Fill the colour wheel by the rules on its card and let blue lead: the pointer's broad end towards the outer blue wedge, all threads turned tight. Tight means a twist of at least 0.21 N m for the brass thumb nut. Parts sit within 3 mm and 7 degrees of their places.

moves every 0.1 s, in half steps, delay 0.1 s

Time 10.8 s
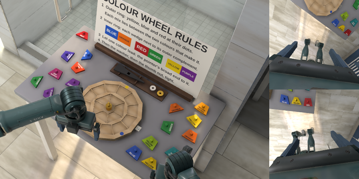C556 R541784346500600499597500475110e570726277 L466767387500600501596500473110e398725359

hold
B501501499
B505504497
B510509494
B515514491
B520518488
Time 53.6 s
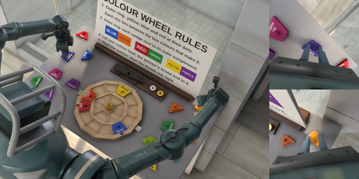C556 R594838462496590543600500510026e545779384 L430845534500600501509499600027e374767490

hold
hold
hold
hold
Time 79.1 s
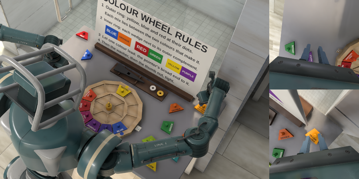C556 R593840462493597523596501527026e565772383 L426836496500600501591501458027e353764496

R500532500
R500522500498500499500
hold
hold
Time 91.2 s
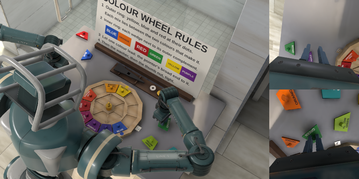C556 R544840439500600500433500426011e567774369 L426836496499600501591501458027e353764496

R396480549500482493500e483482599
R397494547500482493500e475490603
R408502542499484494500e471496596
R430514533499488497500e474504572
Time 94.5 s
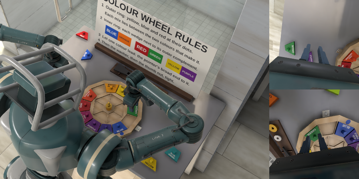C556 R515836452499600501448500415026e562771394 L426836496500600501591501458027e353764496

R617490450497502501500
R619496449497504501500e512498405
R619500449
R619506449500502500500
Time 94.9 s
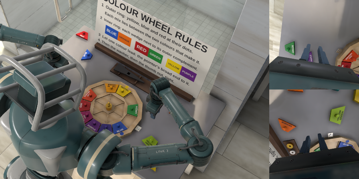C556 R540833442499600500446499416026e566771372 L426836496500600501591501458027e353764496

R617510450500504500500
R610512453
R600514458498502499500
R576518468
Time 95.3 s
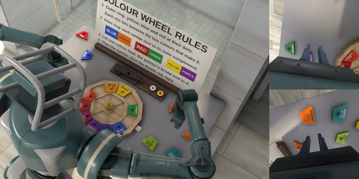C556 R564835431498600501444499417026e566773357 L426836496500600501591501458027e353764496

R550522478
R525516488
hold
R499500502
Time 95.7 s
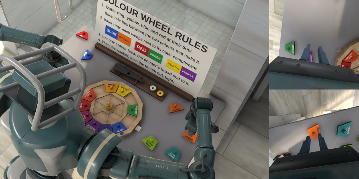C556 R576839426498600500444499417026e565774353 L426836496500600501591501458027e353764496

hold
hold
hold
R501522503
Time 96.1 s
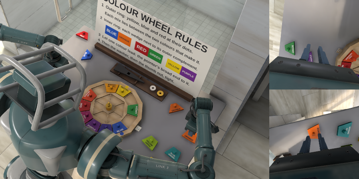C556 R576839426499600500444499417026e565774353 L426836496500600501591501458027e353764496

R502544504
R502542501
R502524501
R500510500
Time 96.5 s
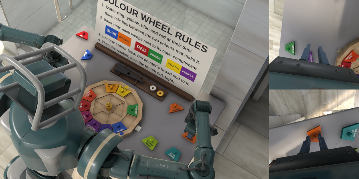C556 R577846427498600500444499417026e566776354 L426836496500600501591501458027e353764496

hold
hold
R500502500500502500481
hold
hold
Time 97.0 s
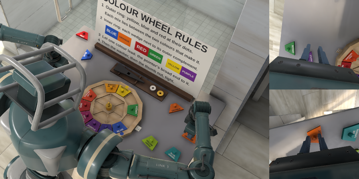C556 R577846427499600500443500418026e566776354 L426836496500600501591501458027e353764496

hold
hold
hold
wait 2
R494480501500502500500
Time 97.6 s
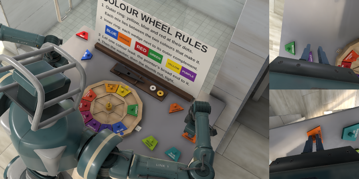C556 R577846427499600500443500418011e566776355 L426836496500600501591501458027e353764496

R484460506499508502500e500482500 Le498500499
R452454526499528502500
R415462545499548502500
R392470556499562502500
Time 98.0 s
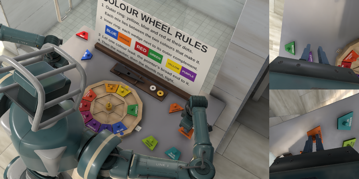C556 R569839430498600500432499427011e566774356 L426836496499600501591501458027e353764496

R385476558499568502500
R381480561499570502500e501486579
R380482562498570503500e496480586
R380484562499572504500
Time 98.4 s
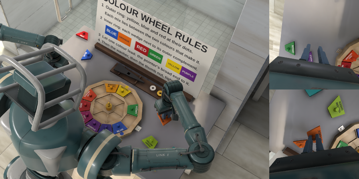C556 R545834443497600499406497467011e567772369 L426836496499600501591501458027e353764496

R380486562499572504500
R380490562499572504500
R379492564502572504500
R380494562502572504500
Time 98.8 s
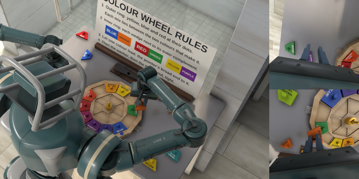C556 R519831456495600500402495519011e563769391 L426836496499600501591501458027e353764496

R378496561502572504500e444486604
R380502562502570504500
R383506562502570504500
R389514559502566504500
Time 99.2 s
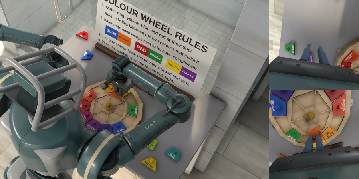C556 R493831470494600504424493565011e551767413 L426836496499600501591501458027e353764496

R401520552502560504500
R430530538503544502500
R460534521503526502500
R483522511502512501500
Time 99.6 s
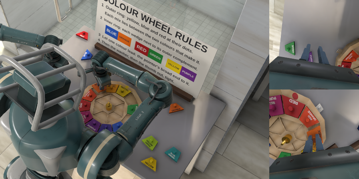C556 R475836480495600507454491588011e536769429 L426836496500600501591501458027e353764496

hold
hold
hold
hold
R503510499498500499500
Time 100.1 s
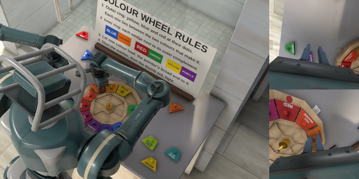C556 R474838481495600508457491590011e534771430 L426836496500600501591501458027e353764496

R504518498498500496500
R504516498
R502510497
R504506493
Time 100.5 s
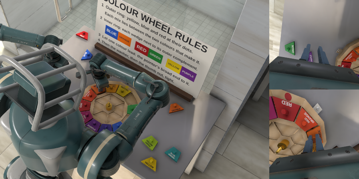C556 R474841480496600507457492590011e534772431 L426836496500600501591501458027e353764496

R505502492
R503502495494500498500
R499504497489500495500
R499506497487500494500
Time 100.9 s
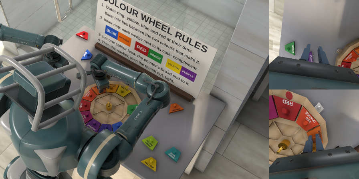C556 R475841479497600505457495590011e534772430 L426836496500600501591501458027e353764496

R498506499491500496500
hold
hold
R500500500498498499500
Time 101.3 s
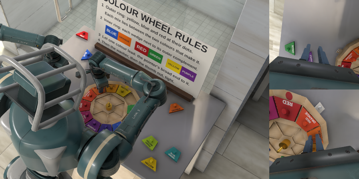C556 R475842479499600499457500590011e531772433 L426836496500600501591501458027e353764496

hold
hold
R501500498500500500515
hold
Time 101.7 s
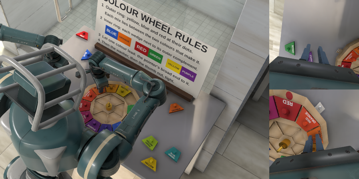C556 R475842479500600499456501590012e531772433 L426836496500600501591501458027e353764496

hold
hold
R500498500
R503478499
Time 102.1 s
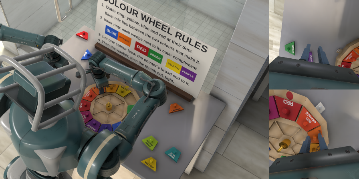C556 R475842479500600499456501590026e531772433 L426836496500600501591501458027e353764496

R510458492500502500500
R536456466500510500500
R567468441500518500500
R585480425500520500500
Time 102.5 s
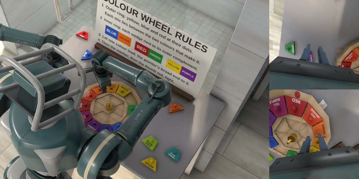C556 R480835475500600499461501592026e535768429 L426836496500600501591501458027e353764496

R593488417500522500500
R595494414498524499500
R598498413498524499500e573490390
R599500414500524500500e565496380
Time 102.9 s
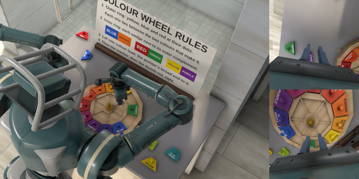C556 R500832457500600499477501597026e553766411 L426836496500600501591501458027e353764496

R598502413500522500500e553500372
R598504413498522499500
R597504415498524499500
R597504415498524499500
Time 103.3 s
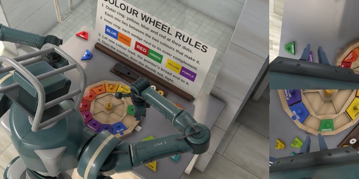C556 R520833439500600500493500600026e564766384 L426836496500600501591501458027e353764496

R598508413498522499500
R596510412498522499500
R594512416498522499500
R588514421498522499500
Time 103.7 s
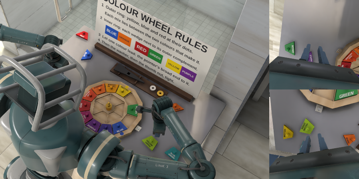C556 R540834420500600500510500599026e565771353 L426836496500600501591501458027e353764496

R582516427498520499500
R563520444498516499500
R543520464498510499500
R521512483
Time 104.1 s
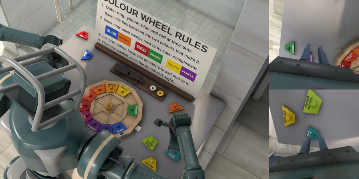C556 R556838406500600499524501597026e559775334 L426836496500600501591501458027e353764496

R506504494
hold
hold
R499522502
R497542501
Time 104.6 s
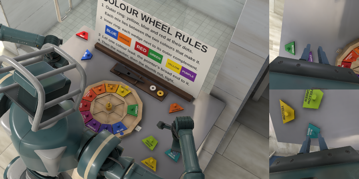C556 R557839405500600499524501597026e558776331 L426836496500600501591501458027e353764496

R498540499
R498524499
hold
hold
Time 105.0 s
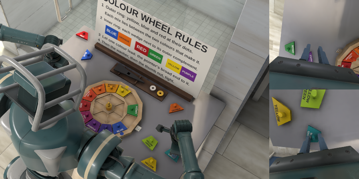C556 R557846405500600499524501597026e558776332 L426836496500600501591501458027e353764496

R500504500
R500504500500500500481
hold
hold
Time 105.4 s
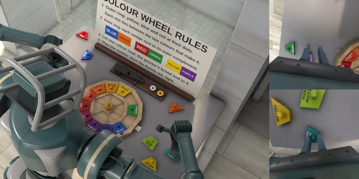C556 R557846405501600499524501597016e558776332 L426836496500600501591501458027e353764496

hold
hold
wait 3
R492482504499494502500
R482462512499484502500
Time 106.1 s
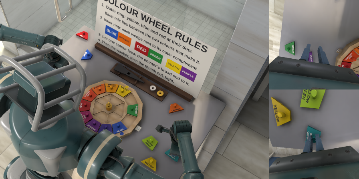C556 R557846405500600499524501597011e558776332 L426836496500600501591501458027e353764496

R462456528499466502500e511484527
R445466540497448501500e520480549
R434474550497436501500e526480570
R428482551496430502500e525482581
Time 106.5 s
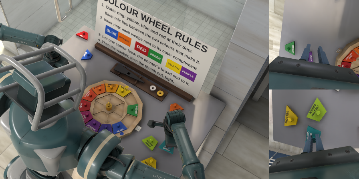C556 R548838412500600498494502600011e561774338 L426836496499600501591501458027e353763496

R428486551496430502500e522478586
R427490553497430501500e516480599
R427494553497430501500e511480600
R429496554497432501500
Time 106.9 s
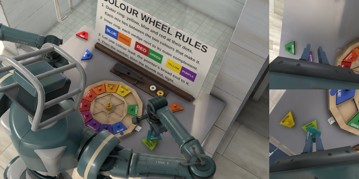C556 R532835423501600495445505583011e566769357 L426836496499600501591501458027e353764496

R429498554496432499500
R429500554496432499500
R434506550498434499500
R440510544498440499500
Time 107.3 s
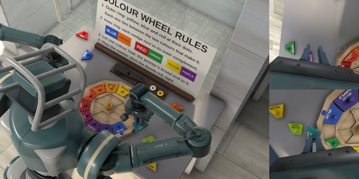C556 R517835434505600493411507546011e565766381 L426836496499600501591501458027e353764496

R454514534498454499500
R466516526498468499500e485500548
R484512513500484500500e492500523
Re498500506
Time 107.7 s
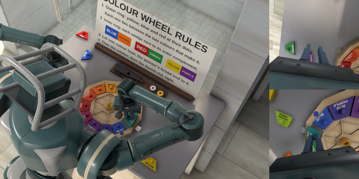C556 R508838441507600494402508516011e561767396 L426836496499600501591501458027e353764496

hold
R500500500
hold
R498508499502500501500
R498514499
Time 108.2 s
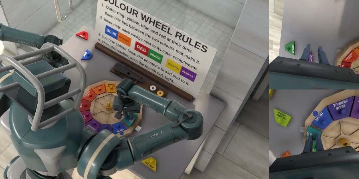C556 R508838441507600495402508516011e560767397 L426836496499600501591501458027e353764496

R500514500
R498510503
R494504506
R491502506502500501500
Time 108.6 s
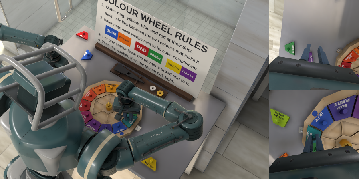C556 R508841441507600495402507516011e560769398 L426836496499600501591501458027e353764496

R493502503504500505500
R497504501506500509500
R498506499507500512500
R501506498506500509500
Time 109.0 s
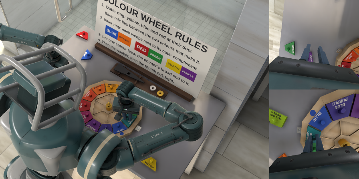C556 R507842442504600498401504516011e561769397 L426836496500600501591501458027e353763496

R501502498504500505500
hold
hold
R500502500500500500515
